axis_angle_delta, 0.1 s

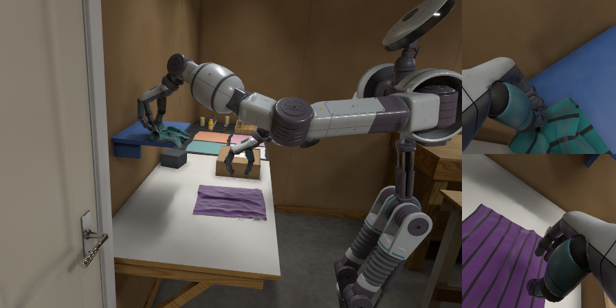R 624 -99 966, 0 1 -100, 100 0 0, 46, tips 21 25 153, 30 91 154, 6 91 154. L 964 102 1199, -1 0 -100, -100 0 1, 0, tips 20 -47 154, 30 -64 155, 5 -62 154. Base. Camera 600 1290 1509, 5 -95 -32, -99 -7 7

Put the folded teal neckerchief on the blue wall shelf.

right position: 0.0 0.0 0.0; gripper: 4.6; thumb: 0.0 0.0 0.0; index: 0.0 0.0 0.0; middle: 0.0 0.0 0.0
left position: 1.2 0.0 -0.1; rotation: 0.05 0.11 0.99 0.1; thumb: 0.5 -3.5 -1.5; index: -0.2 2.4 -1.0; middle: 0.1 0.8 -0.4
base: 0.0 0.0 0.0
